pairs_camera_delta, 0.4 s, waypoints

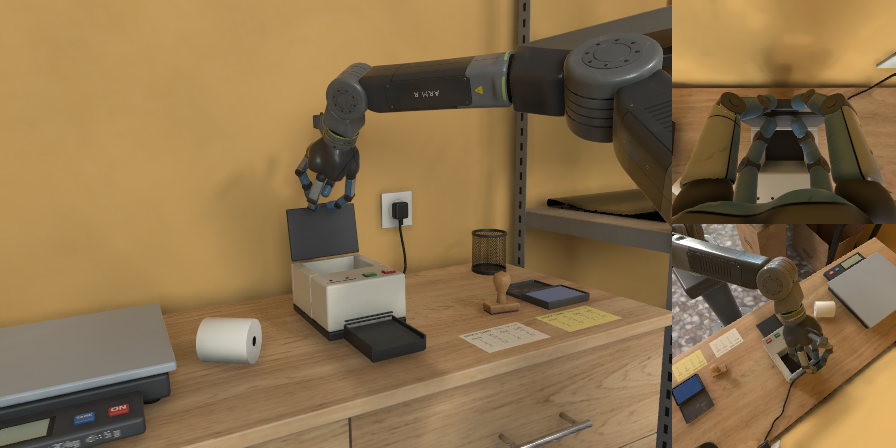R -30 -52 979, -24 65 72, 88 46 -12, 29, tips 0 -23 147, 23 0 146, 0 23 147, -23 -1 147. Camera 330, -4 -99 -17

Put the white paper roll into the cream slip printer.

position x=+1 y=-5 z=-5 rotation rx=+0.4 ry=-0.1 rz=+0.1 grip=+1 thumb thumb_x=+0 thumb_y=+0 thumb_z=+0 index index_x=-1 index_y=+0 index_z=+0 middle middle_x=+0 middle_y=+0 middle_z=-1 ring ring_x=+0 ring_y=+0 ring_z=+0
